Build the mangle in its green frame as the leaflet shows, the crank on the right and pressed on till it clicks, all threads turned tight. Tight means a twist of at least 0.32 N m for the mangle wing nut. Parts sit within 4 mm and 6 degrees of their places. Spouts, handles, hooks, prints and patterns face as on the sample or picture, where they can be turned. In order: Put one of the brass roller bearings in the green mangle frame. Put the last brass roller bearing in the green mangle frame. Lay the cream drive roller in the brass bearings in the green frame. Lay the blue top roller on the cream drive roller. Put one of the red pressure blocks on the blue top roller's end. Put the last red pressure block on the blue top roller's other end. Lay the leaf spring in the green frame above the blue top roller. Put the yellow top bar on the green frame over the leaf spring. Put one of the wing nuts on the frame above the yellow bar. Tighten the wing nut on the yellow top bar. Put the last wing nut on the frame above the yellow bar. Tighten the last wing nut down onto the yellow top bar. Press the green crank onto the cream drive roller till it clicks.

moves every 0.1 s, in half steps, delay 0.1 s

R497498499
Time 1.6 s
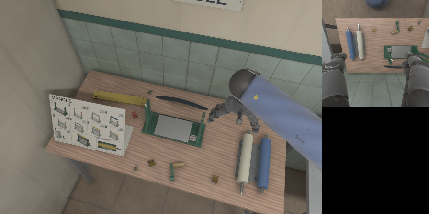C558 R569724371501600500406501534152t500408677i515590678m485590678e613626266

R497494499
R497488497e498496505
R497480497e498486505
R497470497e500476506
R497462499e501470508
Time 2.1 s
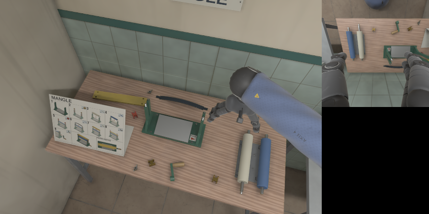C558 R569722371501600500406501534152t500408677i515590678m485590678e613624266

R496456500e499464507
R496450500e495460504
R497446497e495458504
R497448497e497458503
R497454497e499462507
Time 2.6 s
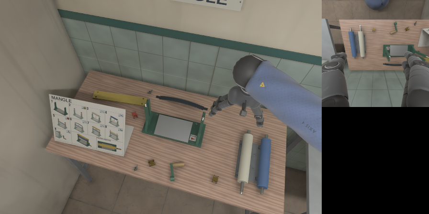C558 R569709371501600500406501534152t500408677i515590678m485590678e613613266

R497456499e499464507
R497454499e499462507
R497454499e498460505
R495456498e499462507
R495454498e499462507
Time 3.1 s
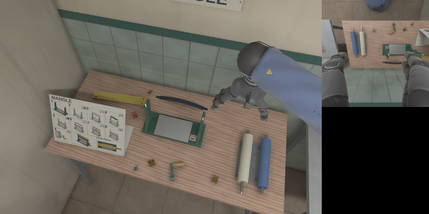C558 R569698371501600500406501534152t500408677i515590678m485590678e613602266

R497452499e498460505
R497454499e498462505
R497458497e499464507
R497460497e499464507
R497454499e499462507
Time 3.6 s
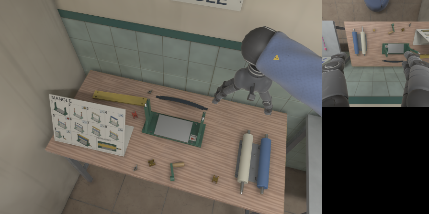C558 R569687371501600500406501534152t500408677i515590678m485590678e613591266

R496454500e499462507
R495454498e499462507
R497456497e499462507
R497454497e499462507
R497454497e499462507
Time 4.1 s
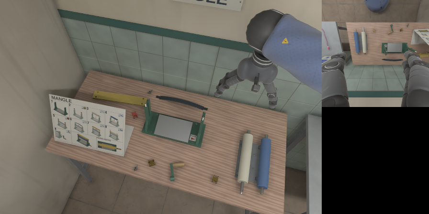C558 R569675371501600500406501534152t500408677i515590678m485590678e613579266

R497454497e498462505
R496456500e499464507
R496454500e497462508
R496456500e499462507
R497456497e499462507
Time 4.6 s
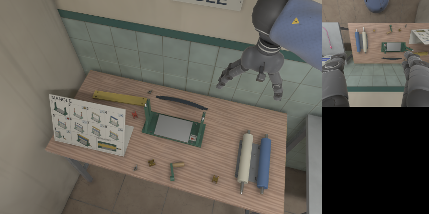C558 R569664371501600500406501534152t500408677i515590678m485590678e613568266

R497458497e500464506
R497462497e501464508
R497470497e502470510
R495478498e501482508
R496488500
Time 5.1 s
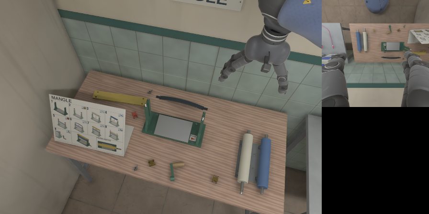C558 R570655371501600500406501534152t500408677i515590678m485590678e613557266

hold
hold
hold
hold
hold
B501502500
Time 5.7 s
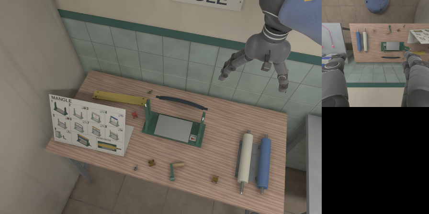C558 R569654371501600500406501534152t500408677i515590678m485590678e613556266

B502507500
B503515500
B505522500
B507529500
B509535500
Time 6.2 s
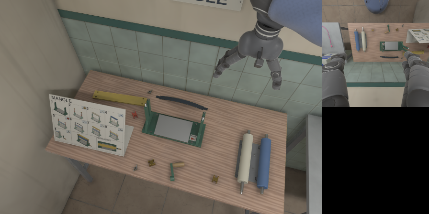C558 R564654375500600500406500534152t500408677i515590678m485590678e608557270

B510542500
B512547500
B513553500
R497496497 B514557500
B515561500
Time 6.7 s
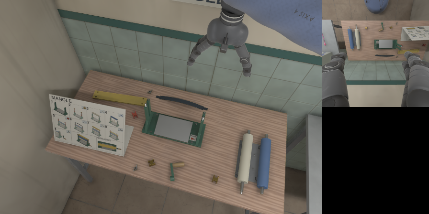C558 R543654389500600500406500534152t500408677i515590678m485590678e589556283

B516565500
B517569500
B517571500
B518572500
B518573500
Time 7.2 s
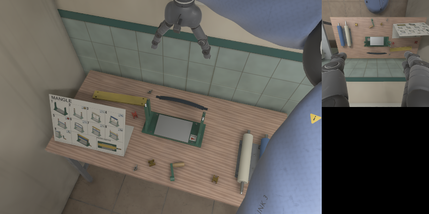C558 R513654409501600500406501534152t500408677i515590678m485590678e560556303

B518573500
B518572500
B518570500
B517569500
B516567500
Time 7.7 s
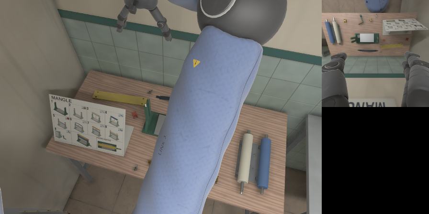C558 R481654431501600500406501534152t500408677i515590678m485590678e528556324

B515563500
B514558500
B513554500
B512548500
B511543500
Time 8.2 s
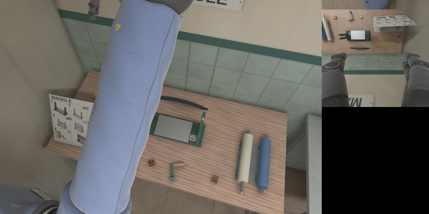C558 R454654449501600500406501534152t500408677i515590678m485590678e501556342

B509537500
B508531500
B506523500
B504516500
B502509500
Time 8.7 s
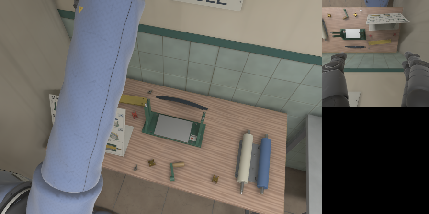C558 R440654458501600500406501534152t500408677i515590678m485590678e485556353

hold
hold
hold
hold
hold
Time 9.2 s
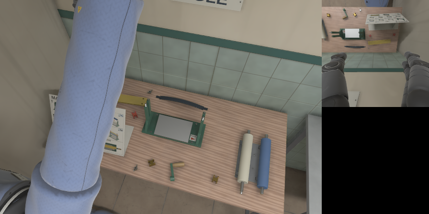C558 R440654459500600500406500534152t500408677i515590678m485590678e483556354

hold
hold
hold
hold
R503516486500502500500t500507500i500493500m500493500
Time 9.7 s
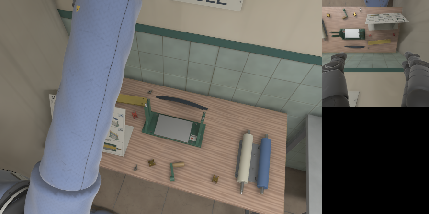C558 R439654459501600500406501534152t500408677i515590678m485590678e483556354

R508536471500506500500t500512500i500488500m500488500
R516560455500510500500t500511500i500489500m500489500
R525574444500514500500t500509499i500490499m500490499
R528586437500514500500t500507499i500489499m500489499e582540488
R527588435500514500500t500506500i500489500m500489500e576540486
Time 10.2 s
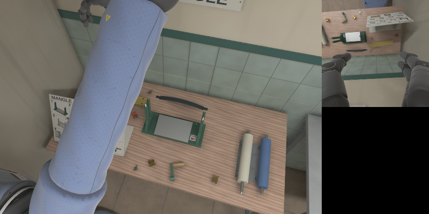C558 R443666451501600500409501541133t500421677i515577678m485577678e496562352

R525588434500514500500t500506500i500488500m500488500e575544487
R523588434500516500500t500507500i500487500m500487500e573550487
R525588434498516501500t500508500i500488500m500488500e570550486
R527588435499514503500t500508500i500488500m500488500e567550485
R528586437501514502500t500508500i500488500m500488500
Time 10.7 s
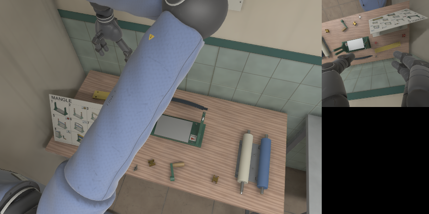C558 R451690434501600500415501553104t500432677i515558678m485558678e515572348

R529588434500516500500t500509500i500488500m500488500
R529588434500516500500t500510500i500488500m500488500e556554488
R527588435498516501500t500510500i500488500m500488500e553552487
R525588434498514501500t500510500i500488500m500488500e552556485
R526590433500514500500t500511500i500490500m500490500e550560486
